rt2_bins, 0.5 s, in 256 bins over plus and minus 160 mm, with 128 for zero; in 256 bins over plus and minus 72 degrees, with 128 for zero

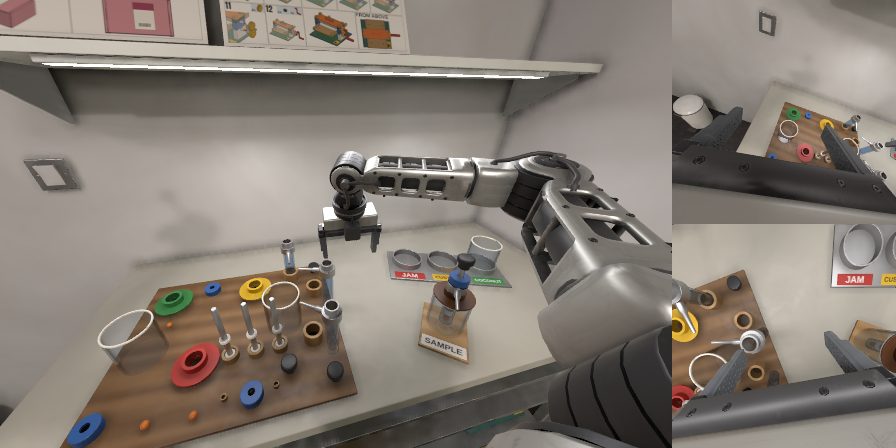R 470 -326 1055, 17 -17 -97, -46 -89 7, 107. L 450 247 1309, 82 -17 -54, -20 -98 1, 110. Base. Head -34 29. Camera 116 -50 1370, 73 -49 -48, -55 -83 0

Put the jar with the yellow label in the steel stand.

0 151 220 119 133 129 151 6 128 128 128 128 128 128 0 128 128 128 128 128
